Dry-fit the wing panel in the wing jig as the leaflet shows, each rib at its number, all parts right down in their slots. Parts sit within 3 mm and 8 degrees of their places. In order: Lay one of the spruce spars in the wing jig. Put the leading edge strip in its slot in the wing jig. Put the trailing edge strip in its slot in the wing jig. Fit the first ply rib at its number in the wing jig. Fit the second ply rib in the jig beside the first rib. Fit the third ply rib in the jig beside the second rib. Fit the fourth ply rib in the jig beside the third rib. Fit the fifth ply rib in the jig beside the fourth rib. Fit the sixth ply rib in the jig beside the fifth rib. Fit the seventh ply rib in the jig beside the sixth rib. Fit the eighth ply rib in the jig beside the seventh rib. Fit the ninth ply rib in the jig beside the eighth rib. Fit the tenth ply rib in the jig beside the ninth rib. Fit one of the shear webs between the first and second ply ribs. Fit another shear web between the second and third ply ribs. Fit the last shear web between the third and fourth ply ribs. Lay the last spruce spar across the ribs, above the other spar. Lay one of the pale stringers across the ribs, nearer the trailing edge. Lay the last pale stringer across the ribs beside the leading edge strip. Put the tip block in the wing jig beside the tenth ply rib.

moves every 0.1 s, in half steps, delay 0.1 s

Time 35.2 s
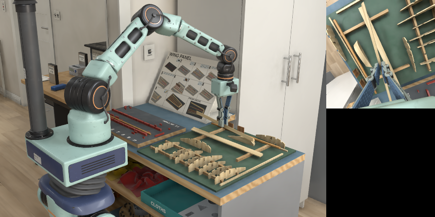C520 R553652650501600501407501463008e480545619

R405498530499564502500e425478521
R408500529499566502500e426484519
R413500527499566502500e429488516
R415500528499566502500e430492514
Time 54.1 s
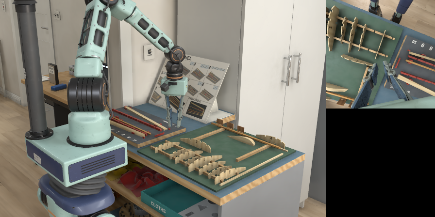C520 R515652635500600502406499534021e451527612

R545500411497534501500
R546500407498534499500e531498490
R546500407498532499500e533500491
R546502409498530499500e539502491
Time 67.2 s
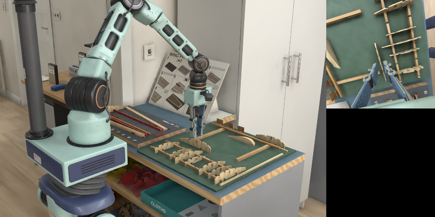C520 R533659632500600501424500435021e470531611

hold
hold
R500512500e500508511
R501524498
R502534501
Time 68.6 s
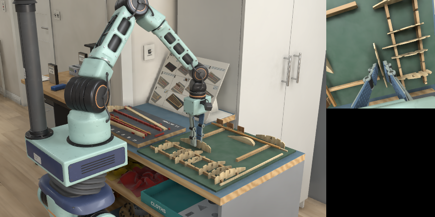C520 R533668632500600501425500434013e474536614

hold
hold
hold
R500498500
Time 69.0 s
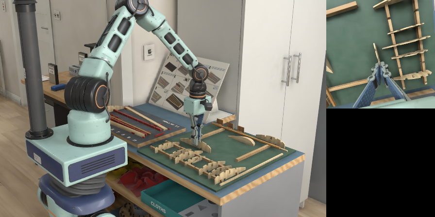C520 R533668632500600501425500434002e474536614

R500484500
R500466500
R500446500
R500436500
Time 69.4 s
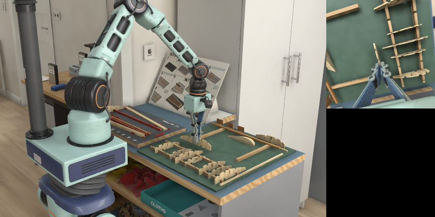C520 R533661632500600501425501434002e471532612

R500448500e477480487
R500468500
hold
R500496500
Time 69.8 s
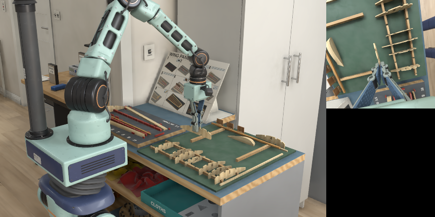C520 R533652632500600501425501434002e468529609

hold
hold
hold
R493490506500504500500
R484478517500508500500
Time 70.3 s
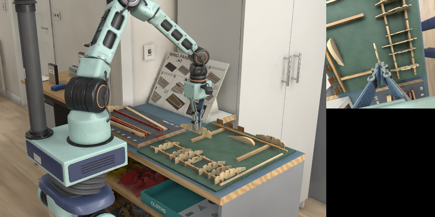C520 R533651633500600501424500435002e467528609

R461474537500516500500
R440480556500522500500
R428488566498528499500e441500519
R426494572498530499500e441508524
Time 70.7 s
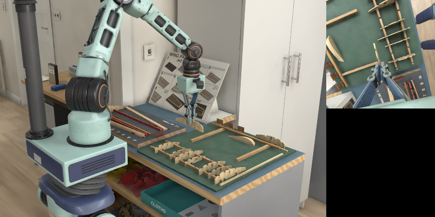C520 R523647642500600501416501445002e457527611

R426498572500532500500e446510522
R424500571501536503500e448512523
R426500572502538501500
R427502570500538500500
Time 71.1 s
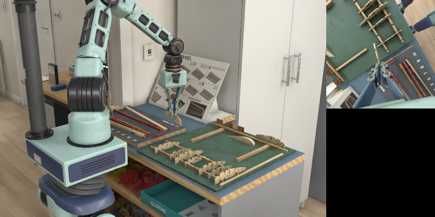C520 R506647658500600500405500469002e444529616

R424500571500540500500
R426500572502542501500e448524523
R425500574502542501500e447528524
R426502572500542500500e453530522
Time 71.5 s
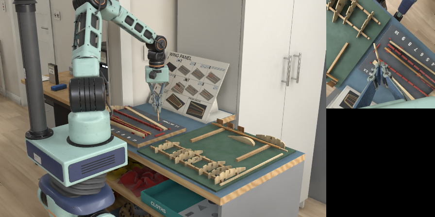C520 R487647676500600500400500504002e433535621

R426502572502542501500e456532520
R424500571502542501500e456536520
R425500569502540501500e460538521
R426500572502538501500
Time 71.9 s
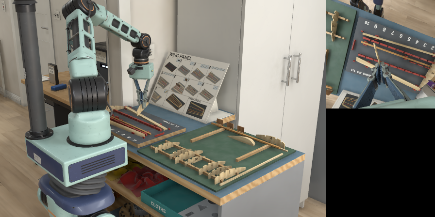C520 R472647689500600500405500531002e423543626

R425500574502538501500
R424502571500538500500
R425504569502534501500
R426504572502532501500e484554526
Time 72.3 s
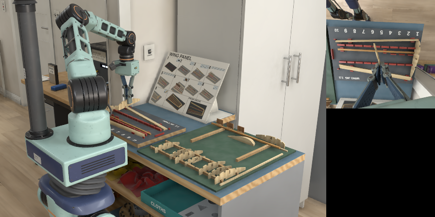C520 R453647707500600500420500560002e417553631

R427510570502530501500e489560528
R430524567502526501500e499564530
R455542546502518501500e503554523
R479554521503510503500e500540515
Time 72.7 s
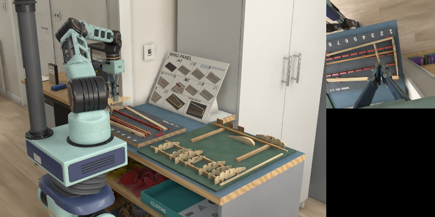C520 R439652720501600499432501574002e416567637

R494548508e499524508
R501530503502502501500
R503514499
hold
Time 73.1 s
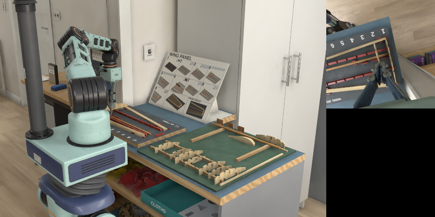C520 R438659721499600500434500575002e416571638

hold
hold
R500500500
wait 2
R500508500
R500518500
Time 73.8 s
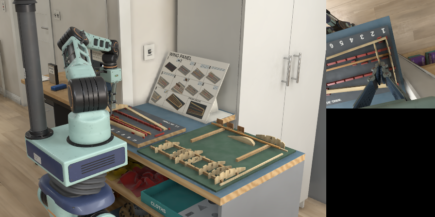C520 R438660721500600500434499575002e416571638

R500520500
R502516501
R502512501
R500510500
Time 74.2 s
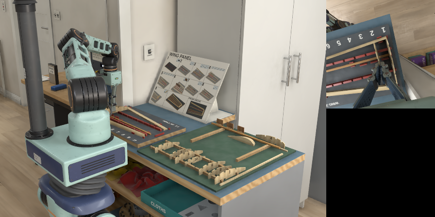C520 R438664721499600500434499575002e416573639

hold
R500502500
hold
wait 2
R500500500500500500514
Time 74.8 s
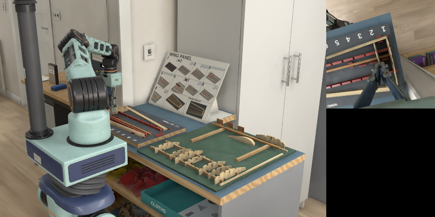C520 R438665721500600500434499575002e416573639

R500500500500500500506
hold
hold
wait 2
R500490500
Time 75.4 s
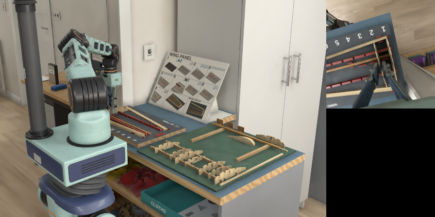C520 R438665721500600500434499575012e416573639

R500476500
R501452498
R506436492
R526442466
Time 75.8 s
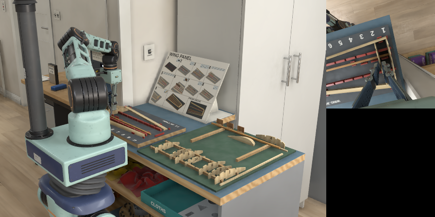C520 R438657721500600501434499575012e416567637

R549460436500500500509e484434467
R560478420e485436465
R565490415e493442466
R565496415e500450471
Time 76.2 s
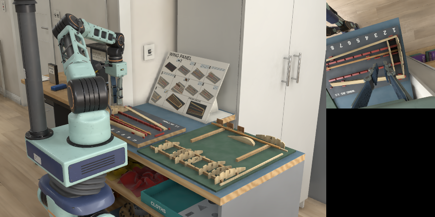C520 R451649705499600502434498575021e414553629

R566500413e505454474
R566500413e512456474
R566500413e517462477
R566500413e521464479
